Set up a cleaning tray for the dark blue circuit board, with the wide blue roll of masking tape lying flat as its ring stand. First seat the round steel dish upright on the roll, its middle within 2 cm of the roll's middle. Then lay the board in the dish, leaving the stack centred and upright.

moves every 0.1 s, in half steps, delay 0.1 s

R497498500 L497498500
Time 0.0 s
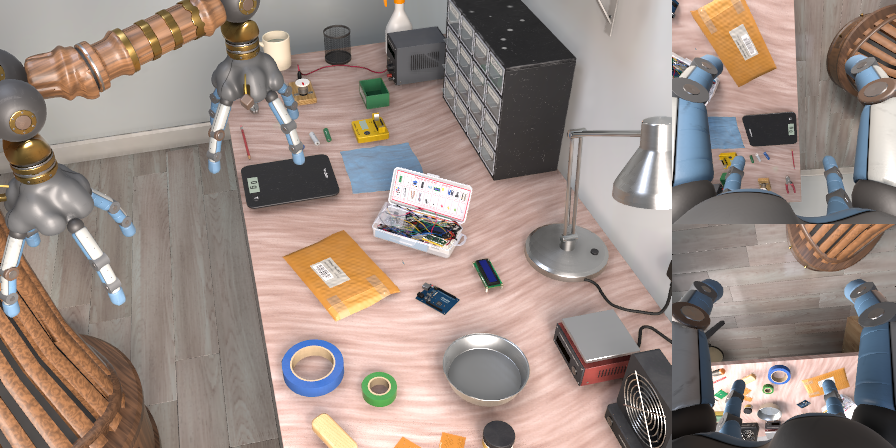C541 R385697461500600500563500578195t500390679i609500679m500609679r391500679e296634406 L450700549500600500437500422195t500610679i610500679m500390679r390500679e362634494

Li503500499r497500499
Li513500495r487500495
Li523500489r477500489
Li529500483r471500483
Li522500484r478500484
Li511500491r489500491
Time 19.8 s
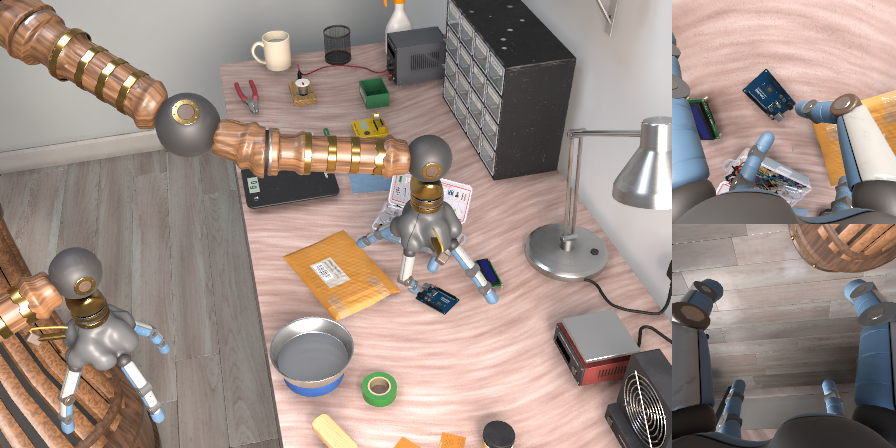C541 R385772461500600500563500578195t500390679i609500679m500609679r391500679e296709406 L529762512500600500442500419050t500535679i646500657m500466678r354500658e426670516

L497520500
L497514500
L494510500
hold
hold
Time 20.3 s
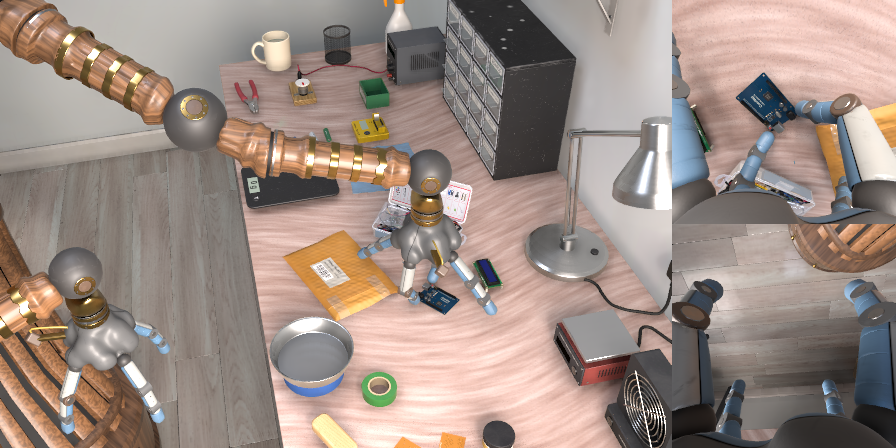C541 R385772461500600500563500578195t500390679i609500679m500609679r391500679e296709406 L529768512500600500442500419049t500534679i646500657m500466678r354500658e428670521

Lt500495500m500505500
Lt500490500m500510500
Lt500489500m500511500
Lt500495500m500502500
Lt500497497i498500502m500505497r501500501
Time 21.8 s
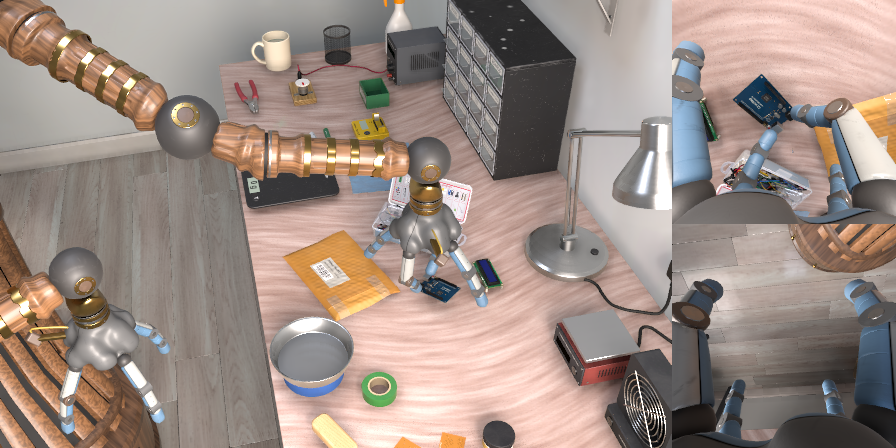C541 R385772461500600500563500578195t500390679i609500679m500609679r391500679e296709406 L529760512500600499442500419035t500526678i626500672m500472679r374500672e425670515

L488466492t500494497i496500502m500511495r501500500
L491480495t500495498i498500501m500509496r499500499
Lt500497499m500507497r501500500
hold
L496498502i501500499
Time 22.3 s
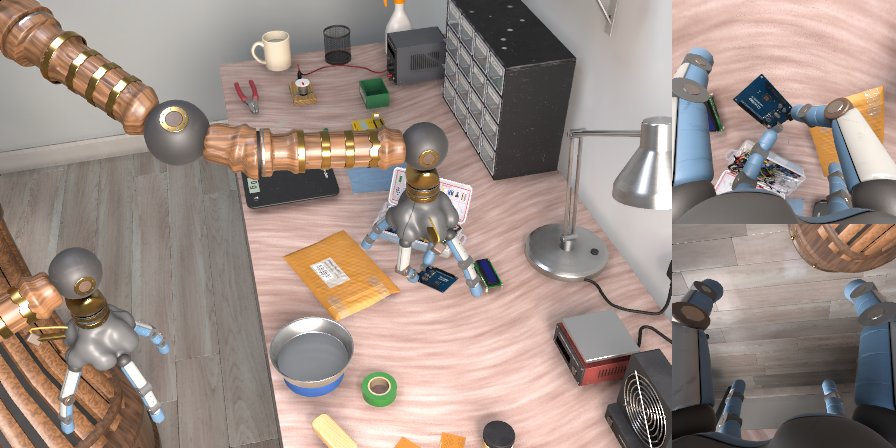C541 R385772461500600500563500578195t500390679i609500679m500609679r391500679e297709406 L527753510500600500442500419035t500527678i620500676m500472679r376500674e423668509

Lr502500501
hold
hold
L497496500
hold
hold
L497496500
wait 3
Le509484502
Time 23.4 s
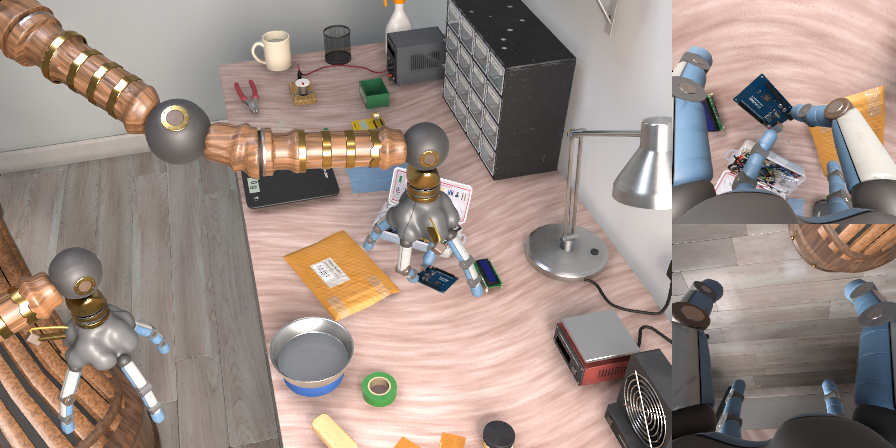C541 R385772461500600500563500578195t500390679i609500679m500609679r391500679e296709406 L527753510500600500442500419036t500527678i621500675m500472678r379500675e423668510

hold
L495494496t500496498e507482498
L482490490i499500500r501500500e493488481
L466482478
L445474462
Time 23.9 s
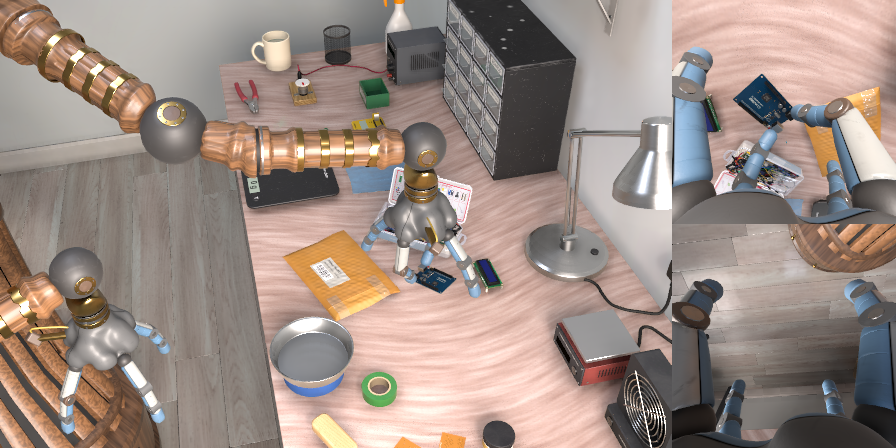C541 R385772461500600500563500578195t500390679i609500679m500609679r391500679e296709406 L525752509500600499442500419035t500527678i620500675m500472678r380500675e422665506

L429468448
L418470442t500495498i499500501m500509496r501500501e429512427
L412478439t500494497i498500501m500511495r502500501e425510431
L411486435t500492496i497500502m500512494r503500501e422514440
L411494435t500491496m500514493r503500501e421516447
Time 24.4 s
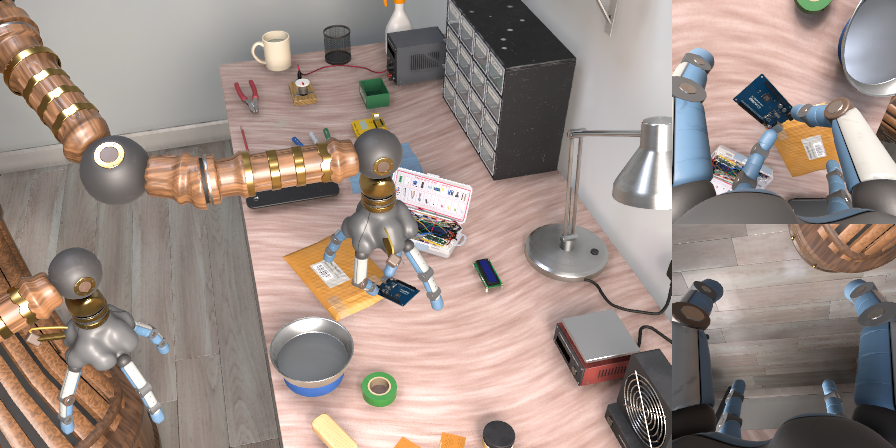C541 R385772461500600500563500578195t500390679i609500679m500609679r391500679e297709406 L505746494501600499442500419035t500527678i618500676m500472678r382500676e402669485

L409500436t500491495i498500501m500515492e422516453
L411500435e421514460
L411498435t500490495m500516492e423510464
L412502436e423510470
L423518445e435516480
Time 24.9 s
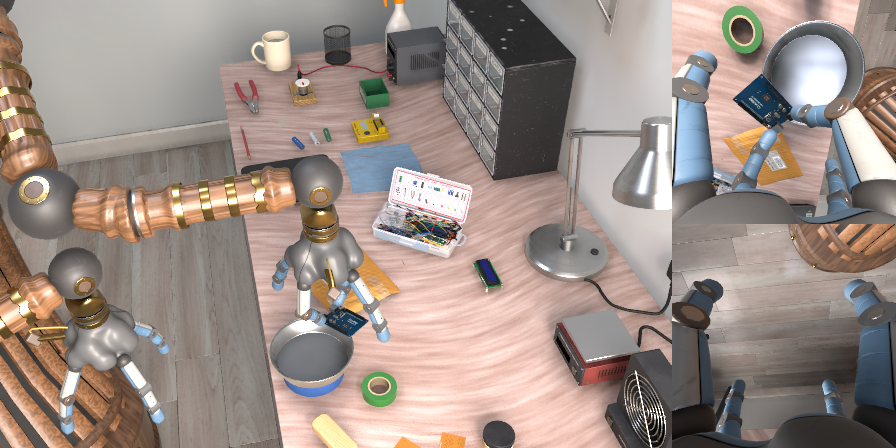C541 R385772461500600500563500578195t500390679i609500679m500609679r391500679e297709406 L480745476501600499442500419035t500526677i616500677m500472678r384500677e378674471

L441536458t500492497i499500500m500513494e454508486
L467544477t500493498m500512495r501500501e480500493
L488542492t500495498m500510496e500494497
L496534502t500493497m500512495e510490498
L499522502t500495497m500510495e510490498
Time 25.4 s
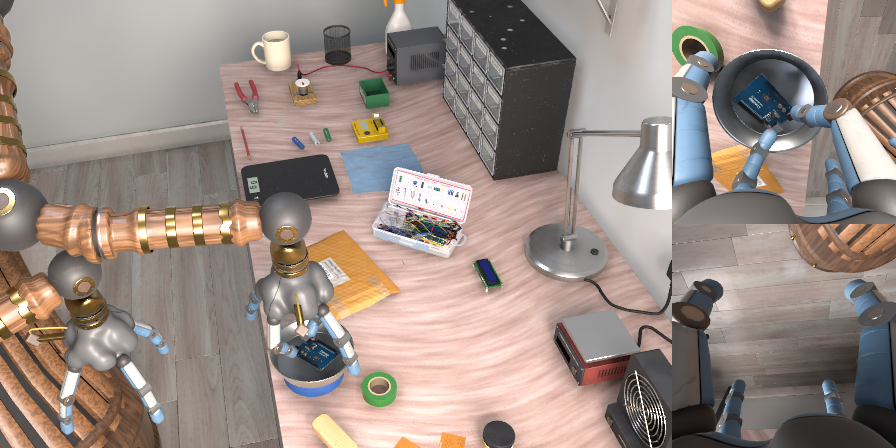C541 R385772461500600500563500578195t500390679i609500679m500609679r391500679e297709406 L470756468500600500442500419035t500526678i615500677m500471679r384500677e365675467

L499508502t500494497m500512494e508494499
Lt500497499i501500500m500507497
Li503500499r498500499
Li504500498r496500498
Lt500496498i504500498r496500498
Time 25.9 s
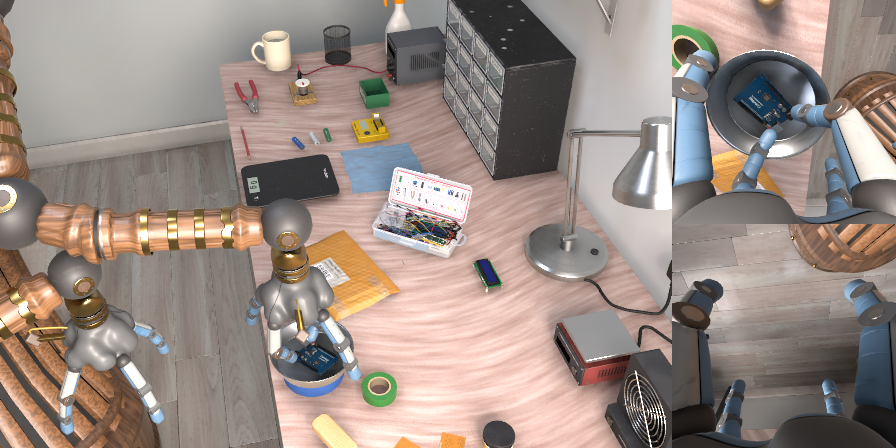C541 R385772461500600500563500578195t500390679i609500679m500609679r391500679e297709406 L469758468500600500442500419035t500527679i617500676m500472679r383500677e366674467

hold
L500500503i502500499r498500499
L502500504
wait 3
Lt500497498i503500499m500506497r496500498
Lt500501499i512500493m500502498r487500492
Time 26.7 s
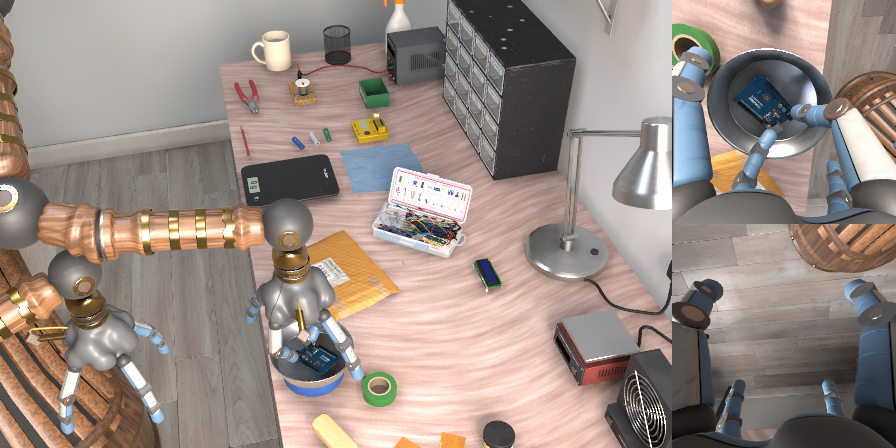C541 R385772461500600500563500578195t500390679i609500679m500609679r391500679e297709406 L470758468500600500442500419035t500526678i621500675m500472679r380500675e366674467

Lt500505501i520500487m500497500r478500486
Lt500506501i519500487m500495500r481500487
Lt500505501i513500490m499495501r487500490
Li507500494
L499490502
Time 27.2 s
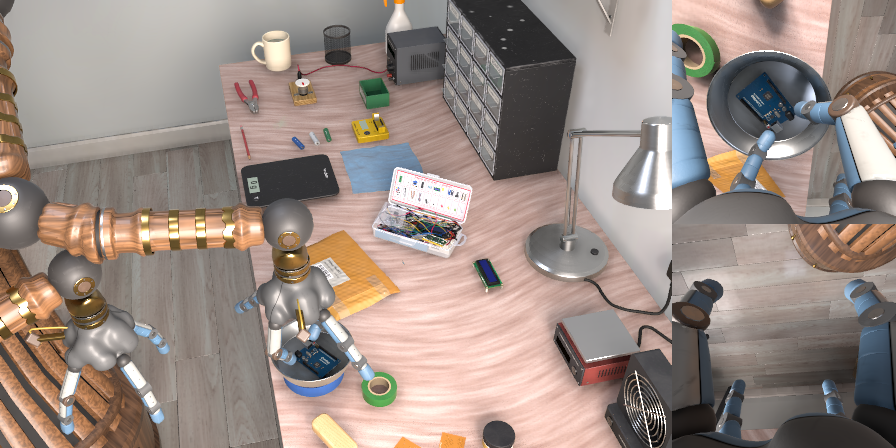C541 R385772461500600500563500578195t500390679i609500679m500609679r391500679e297709406 L470758468500600500442500419045t500533679i643500661m500468678r357500661e366674467

L499476502
L499456502
L497432503
L496414510e503462484
L497406521e506458484
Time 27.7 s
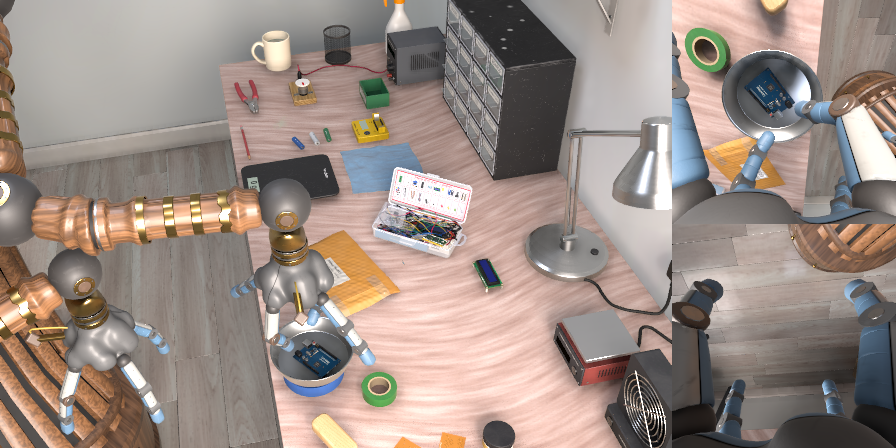C541 R385772461500600500563500578195t500390679i609500679m500609679r391500679e297709406 L470746469500600500442500419047t500534679i646500658m500467679r354500658e365671465

L496412529e508464488
L495426533e509472492
L496444531e511482496
L497462524e513486498
L498478514
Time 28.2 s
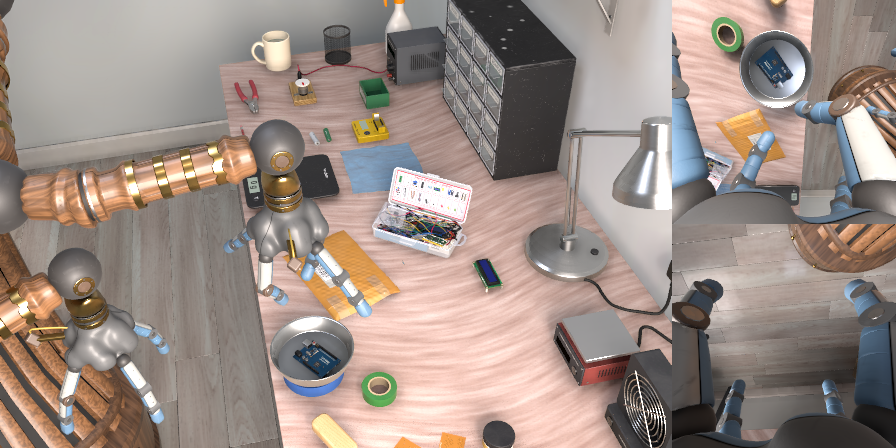C541 R385772461500600500563500578195t500390679i609500679m500609679r391500679e297709406 L469726476501600499442500419047t500534679i646500657m500467679r354500658e365662461

hold
hold
hold
L499498502
hold
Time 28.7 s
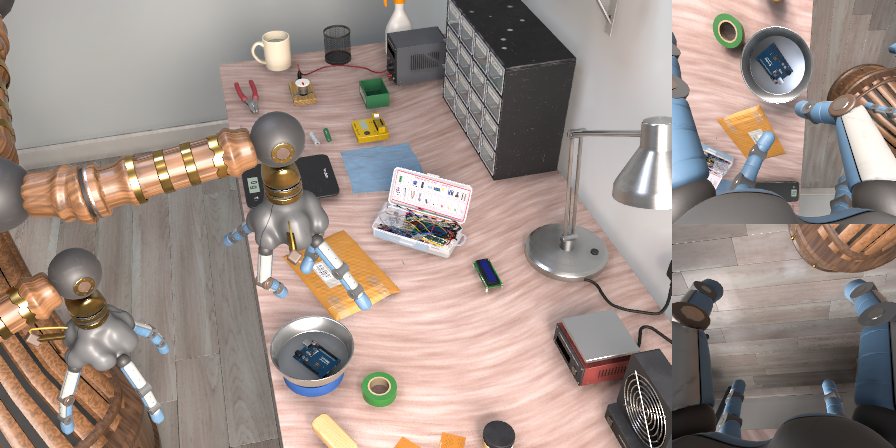C541 R385772461500600500563500578195t500390679i609500679m500609679r391500679e297709406 L469724477500600500442500419047t500534679i646500657m500467679r354500658e366660461

hold
hold
hold
hold
hold
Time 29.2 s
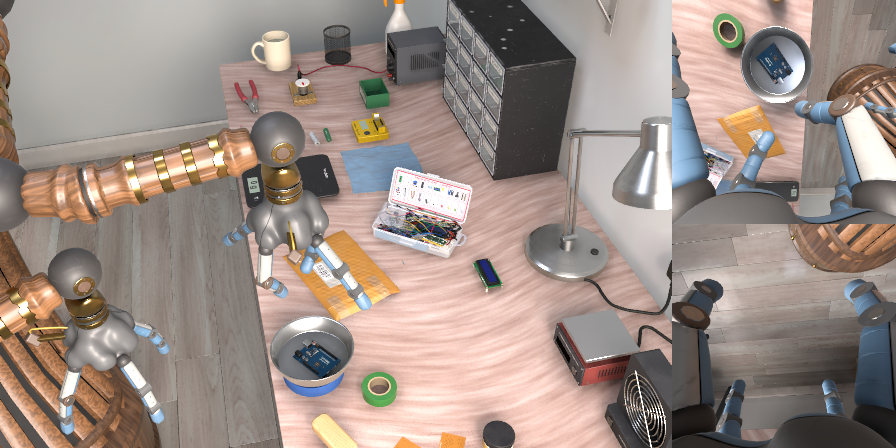C541 R385772461500600500563500578195t500390679i609500679m500609679r391500679e297709406 L469724477500600500442500419047t500534679i646500657m500467679r354500658e366660461

done
